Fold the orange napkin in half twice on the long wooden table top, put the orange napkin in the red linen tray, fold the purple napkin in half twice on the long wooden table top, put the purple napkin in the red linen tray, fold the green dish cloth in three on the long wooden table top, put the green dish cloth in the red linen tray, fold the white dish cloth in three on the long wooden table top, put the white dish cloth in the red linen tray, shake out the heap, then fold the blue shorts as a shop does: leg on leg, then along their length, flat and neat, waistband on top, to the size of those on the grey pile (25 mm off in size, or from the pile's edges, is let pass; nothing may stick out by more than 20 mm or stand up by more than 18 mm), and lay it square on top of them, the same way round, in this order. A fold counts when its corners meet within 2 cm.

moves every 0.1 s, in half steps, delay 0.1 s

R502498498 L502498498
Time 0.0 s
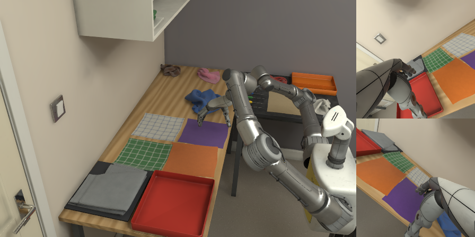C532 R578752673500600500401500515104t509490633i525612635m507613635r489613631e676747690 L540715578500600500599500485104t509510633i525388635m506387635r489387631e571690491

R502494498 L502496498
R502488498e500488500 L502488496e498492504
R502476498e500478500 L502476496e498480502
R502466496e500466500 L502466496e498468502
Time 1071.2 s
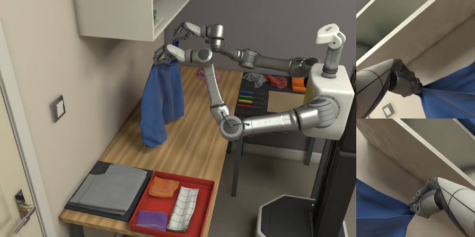C532 R496670720426564518438423515000t518545634i526553635m504549633r489549630e605712748 L475670642426565518563576484000t518454635i527444636m508446635r489449632e559722578

Rt506541475 Lt507454473
Rt506541475 Lt507454473
Rt506541475 Lt507454473
Rt506541475 Lt507454473
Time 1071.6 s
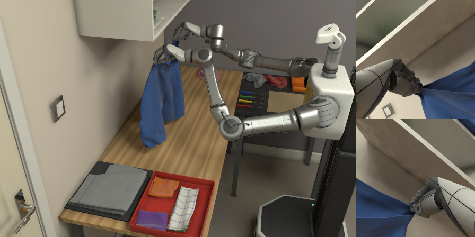C532 R496670720426564518438423515000t518545634i526553635m504549633r489549630e605712748 L475670642426565518563576484000t518454635i527444636m508446635r489449632e559722578

Rt506541475 Lt507454473
Rt506541475 Lt507454473
Rt506541475 Lt507454473
Rt506541475 Lt507454473
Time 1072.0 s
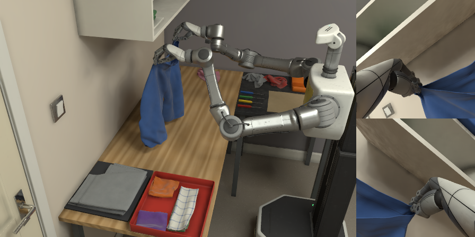C532 R496670720426564518438423515000t518545634i526553635m504549633r489549630e605712748 L475670642426565518563576484000t518454635i527444636m508446635r489449632e559722578

Rt506541475 Lt507454473
Rt506541475 Lt507454473
Rt506541475 Lt507454473
Rt506541475 Lt507454473
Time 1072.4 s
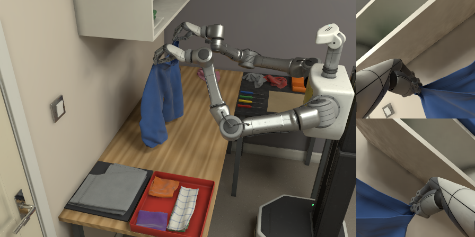C532 R496670720426564518438423515000t518545634i526553635m504549633r489549630e605712748 L475670642426565518563576484000t518454635i527444636m508446635r489449632e559722578

Rt506541475 Lt507454473
Rt506541475 Lt507454473
Rt506541475 Lt507454473
Rt506541475 Lt507454473
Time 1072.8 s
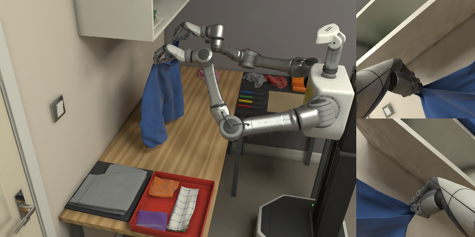C532 R496670720426564518438423515000t518545634i526553635m504549633r489549630e605712748 L475670642426565518563576484000t518454635i527444636m508446635r489449632e559722578

Rt506541475 Lt507454473
Rt506541475 Lt507454473
Rt506541475 Lt507454473
Rt506541475 Lt507454473
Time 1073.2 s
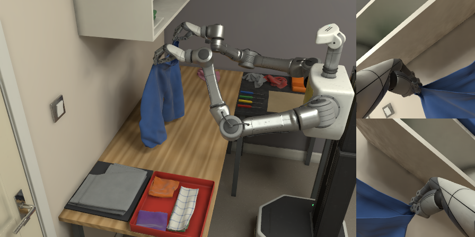C532 R496670720426564518438423515000t518545634i526553635m504549633r489549630e605712748 L475670642426565518563576484000t518454635i527444636m508446635r489449632e559722578

Rt506541475 Lt507454473
Rt506541475 Lt507454473
R502496500t506541475 L500498500t507454473
R494498504500500502500t506541475 L492498500502500502500t507454473
R482498508502500504500t506541475 L480498502502500504500t507454473
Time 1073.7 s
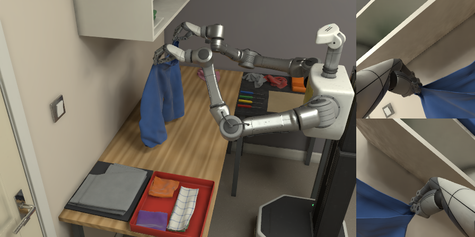C532 R495670720425564518438423515000t518545634i526553635m504549633r489549630e605712748 L475670642426565518563576484000t518454635i527444636m508446635r489449632e559722578

R468502512502500506500t506541475 L466502504502500506500t507454473e498494504
R456502514502500508500t506541475 L456504508502500508500t507454473
R448504514502500510500t506541475 L448504508502500510500t507454473
R444506516502500510500t506541475 L442506510502500510500t507454473
